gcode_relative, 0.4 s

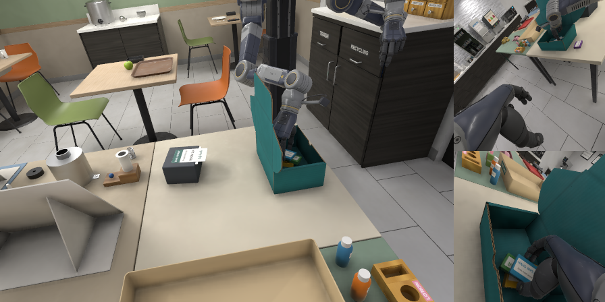R 658 -293 829, 1 -1 -100, 64 -76 2, 48, tips 15 8 124, 24 71 126, 6 71 126, -10 43 56, -22 42 51. L 423 220 1000, 0 0 -100, -87 50 0, 70, tips 15 -4 125, 24 -89 126, 6 -89 125, -10 -40 66, -21 -40 59. Base. Camera 1343 -591 1363, -81 12 -57, 22 97 -11

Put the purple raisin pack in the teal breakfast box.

T1 G91 G1 X0.4 Y-0.4 Z0.2 A0.0 B0.0 C0.0 S57.6
T1 M100 (thumb) -0.1 5.1 0.0
T1 M100 (index) 0.0 10.8 -0.1
T1 M100 (middle) 0.0 11.8 -0.2
T1 M100 (ring) 0.4 -2.0 7.5
T1 M100 (little) -0.2 -2.0 4.5
